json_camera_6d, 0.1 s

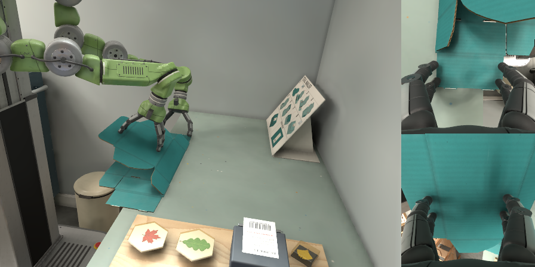R -213 14 1061, -42 81 42, 90 44 5, 126, tips 19 -75 147, 18 74 147, -18 74 147, -18 -75 146. L -113 -7 1309, -13 99 -5, -99 -12 11, 111, tips 18 64 147, 18 -64 147, -18 -65 147, -18 65 146. Base. Camera 1381, 7 -91 -41
{"right": {"position": [-0.213, 0.014, 1.061], "rotation": [0.144, -0.396, 0.907, 0.897, 0.438, 0.049], "gripper": 0.126, "thumb": [0.019, -0.075, 0.147], "index": [0.018, 0.074, 0.147], "middle": [-0.018, 0.074, 0.147], "ring": [-0.018, -0.075, 0.146]}, "left": {"position": [-0.113, -0.007, 1.309], "rotation": [-0.106, -0.068, -0.992, -0.986, -0.122, 0.113], "gripper": 0.111, "thumb": [0.018, 0.064, 0.147], "index": [0.018, -0.064, 0.147], "middle": [-0.018, -0.065, 0.147], "ring": [-0.018, 0.065, 0.146]}, "base": [0.000, 0.000, 0.000]}

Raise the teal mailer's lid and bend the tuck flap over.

{"right": {"position": [-0.207, 0.006, 1.057], "rotation": [0.144, -0.396, 0.907, 0.907, 0.419, 0.039], "gripper": 0.126, "thumb": [0.019, -0.073, 0.147], "index": [0.018, 0.074, 0.147], "middle": [-0.018, 0.073, 0.147], "ring": [-0.018, -0.074, 0.147]}, "left": {"position": [-0.116, 0.003, 1.312], "rotation": [-0.104, -0.081, -0.991, -0.987, -0.113, 0.113], "gripper": 0.111, "thumb": [0.018, 0.064, 0.147], "index": [0.018, -0.064, 0.147], "middle": [-0.018, -0.059, 0.148], "ring": [-0.018, 0.046, 0.150]}, "base": [0.000, 0.000, 0.000]}
